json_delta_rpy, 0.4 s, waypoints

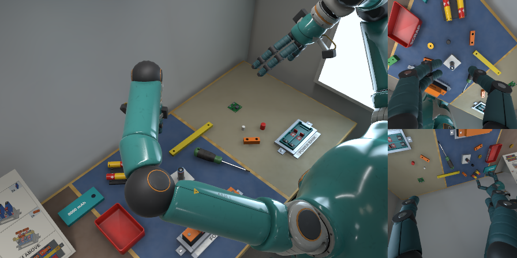R 363 -11 1237, 40 26 -88, -2 96 27, 126, tips 0 -75 146, 12 74 147, -12 74 147. L 525 269 1012, -1 0 -100, 61 -79 0, 50, tips 0 40 146, 12 -27 147, -12 -27 147. Base. Camera -9 601 1766, 49 -44 -75, -67 -74 0

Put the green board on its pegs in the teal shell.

{"right": {"position": {"x": 0.1, "y": -0.1, "z": -0.3}, "rotation": {"roll": 0.0, "pitch": 0.1, "yaw": 0.0}}, "left": {"position": {"x": -0.1, "y": 0.2, "z": 0.2}, "grip": 0.23, "thumb": {"thumb_x": 0.0, "thumb_y": -12.7, "thumb_z": -0.9}, "index": {"index_x": 0.0, "index_y": 9.1, "index_z": -1.0}, "middle": {"middle_x": 0.0, "middle_y": 9.1, "middle_z": -1.0}}, "base": {"forward": 0.0, "left": 0.0, "turn_left": -0.1}}
